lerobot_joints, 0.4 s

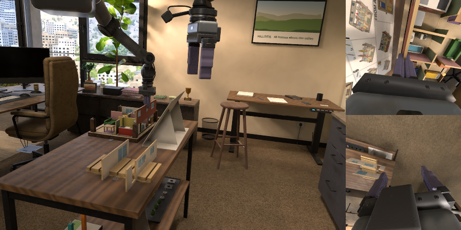R joints -33 127 9 125 -49 9 143, 367 -388 480, 0 0 -100, 0 -100 0, 94. L joints 26 61 -58 64 -54 -11 143, 363 552 172, 0 0 -100, -89 46 0, 6. Torso joints 765. Base. Camera 143 -1060 544, 23 94 -25, 97 -22 5
{"right_j1.pos": -33.3, "right_j2.pos": 126.8, "right_j3.pos": 9.1, "right_j4.pos": 125.3, "right_j5.pos": -49.2, "right_j6.pos": 9.0, "right_j7.pos": 142.6, "right_grip.pos": 100, "left_j1.pos": 25.7, "left_j2.pos": 61.3, "left_j3.pos": -57.6, "left_j4.pos": 63.9, "left_j5.pos": -53.7, "left_j6.pos": -11.4, "left_j7.pos": 142.9, "left_grip.pos": 6, "t1.pos": 765.3, "forward.pos": 0.0, "left.pos": 0.0, "turn_left.pos": 0.0}

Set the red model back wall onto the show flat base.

{"right_j1.pos": -33.3, "right_j2.pos": 126.8, "right_j3.pos": 9.0, "right_j4.pos": 125.2, "right_j5.pos": -49.2, "right_j6.pos": 9.0, "right_j7.pos": 142.6, "right_grip.pos": 100, "left_j1.pos": 25.7, "left_j2.pos": 60.1, "left_j3.pos": -57.9, "left_j4.pos": 61.9, "left_j5.pos": -52.9, "left_j6.pos": -11.3, "left_j7.pos": 142.0, "left_grip.pos": 0, "t1.pos": 765.3, "forward.pos": 0.1, "left.pos": 0.1, "turn_left.pos": 0.0}
